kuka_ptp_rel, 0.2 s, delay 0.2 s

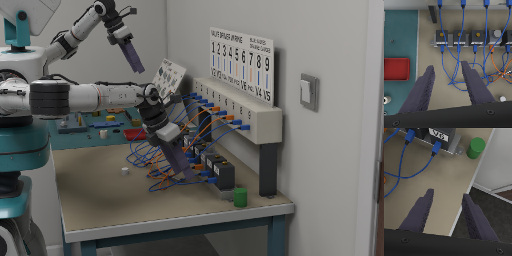R joints 108 67 -112 113 83 -58 27, 517 -283 114, 41 17 -90, 36 -93 0, 53. L joints 105 65 -66 114 90 -107 61, 457 323 324, 43 4 -90, 22 -97 6, 50. Torso joints 377. Base. Camera 263 -1794 626, 18 95 -24, 98 -19 -2

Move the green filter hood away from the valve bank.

R: PTP_REL {A1 -2.98, A2 -6.26, A3 1.14, A4 -11.65, A5 3.84, A6 1.97, A7 -5.84}
L: PTP_REL {A1 0.09, A2 -0.05, A3 0.04, A4 -0.03, A5 0.06, A6 -0.10, A7 0.02}
